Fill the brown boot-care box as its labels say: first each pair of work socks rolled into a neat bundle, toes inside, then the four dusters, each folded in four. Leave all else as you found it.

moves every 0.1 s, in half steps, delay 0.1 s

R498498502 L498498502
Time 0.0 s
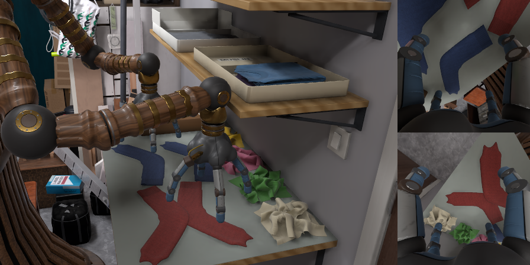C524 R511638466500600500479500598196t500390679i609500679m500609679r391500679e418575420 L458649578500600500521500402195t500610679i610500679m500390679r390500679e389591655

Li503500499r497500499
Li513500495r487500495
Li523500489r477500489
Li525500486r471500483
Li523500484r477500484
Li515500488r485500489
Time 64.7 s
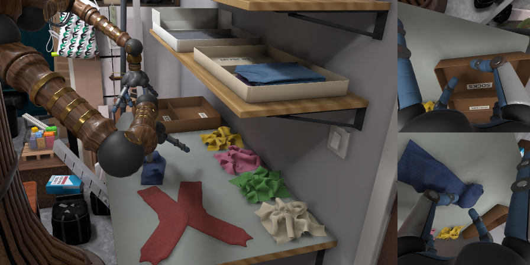C524 R457668581496589545493455589042t500469679i644500660m500531679r354500657e456599443 L430655680500600500418500558050t500535679i646500658m500465679r354500657e344539719

R497492520464498497500
R497494520464496497500e556454612
R495496518464496495500e548452614
R495498518465496493500
R495500518464496495500
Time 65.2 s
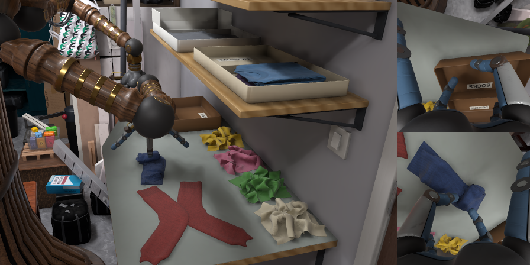C524 R457667586499599512490488599042t500469679i644500660m500531679r354500657e472587472 L430655680500600500418500558050t500535679i646500658m500465679r354500657e344539719

R495498519466496495500
R497498520468496495500
R495500519470496496500
R495500518472496496500
R498500516474496496500
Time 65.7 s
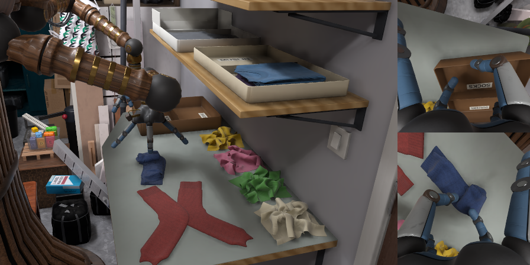C524 R456667591503598481486520597042t500469679i644500660m500531679r354500657e476580501 L430655680500600500418500558050t500535679i646500658m500465679r354500657e344539719

R496500516474496496500
R495500518476498496500e483484584
R496502516479498495500e480488578
R497500508486498496500
hold
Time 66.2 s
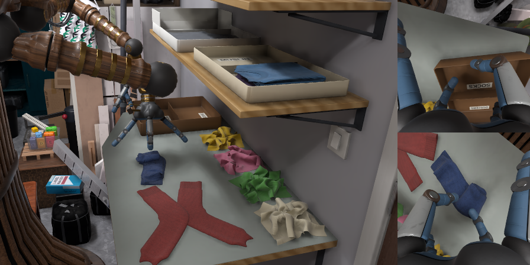C524 R455667595507591459484542590042t500469679i644500660m500531679r354500657e472577524 L430655680500600500418500558050t500535679i646500658m500465679r354500657e344539719

R501498496
hold
R498498500500498500500
R492500513492492497500e488486543
R486502526487486494500e478466580
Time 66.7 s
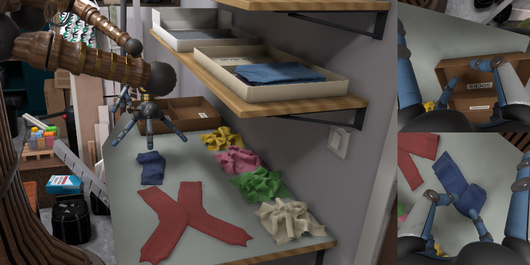C524 R456667595508590458483543589042t500469679i644500660m500531679r354500657e471576525 L430655680500600500418500558050t500535679i646500658m500465679r354500657e344539719

R481504534483480493500e466472594
R483506534479478493500e455476594
R484510526477476492500e447478597
R489512519477476490500e445490583
R493518509483482493500
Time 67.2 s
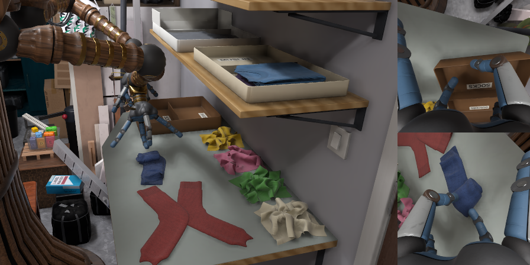C524 R452669604524579444470561573042t500469679i644500660m500531679r354500657e461569549 L430655681500600500418500558050t500535679i646500658m500465679r354500657e344538719

R498522502490488497500
R501528494496494497500
R499532492
R499522492
R499506496
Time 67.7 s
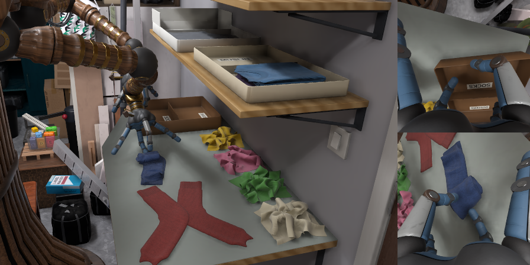C524 R452677604530574440467567566042t500469679i644500660m500531679r354500657e454573557 L430655680500600500418500558050t500535679i646500658m500465679r354500657e345538719

hold
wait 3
R499500496t500504500i502500498m500498501
R501502496t500506500m500496501
R501504494m500495500
Rt500506500m500494500
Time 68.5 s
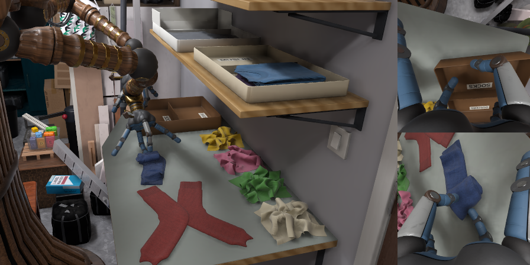C524 R452677603530574440466567566037t500472679i643500660m500529679r354500657e454574557 L430655680500600500418500558050t500535679i646500658m500465679r354500657e344539719

R499502494t500506500m500494500
R501502494t500506500m500495500
R501502494t500506500m500494500
R501502494t500506500m500494500
R499502494t500506500m500494500
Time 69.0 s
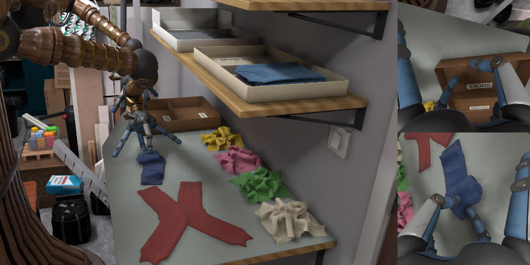C524 R453678602530574440467567566020t500481679i643500661m500521679r354500657e455574556 L430655680500600500418500558050t500535679i646500658m500465679r354500657e344539719

R499502496t500506499m500493499
R501502496t500506499m500493499
R501502494t500506499m500493499
R501502494t500506499m500493499
R499502496t500506499m500492499
